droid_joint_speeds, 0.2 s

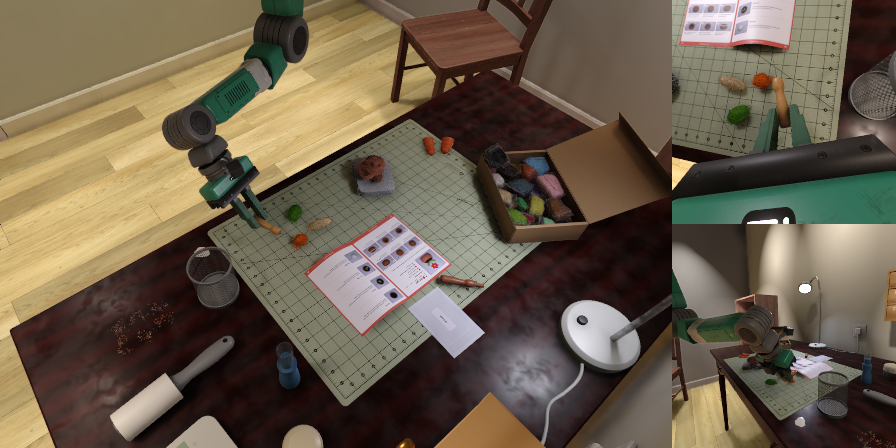R joints 44 13 22 84 30 -92 -82, 343 -359 817, 54 19 -82, 33 -95 0, 17. Torso joints 347. Camera 895 -614 1549, -47 40 -79, 64 77 1

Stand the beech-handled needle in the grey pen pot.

[0.00, 0.08, -0.06, 0.04, -0.21, -0.08, 0.01, 0.89, 0.000]
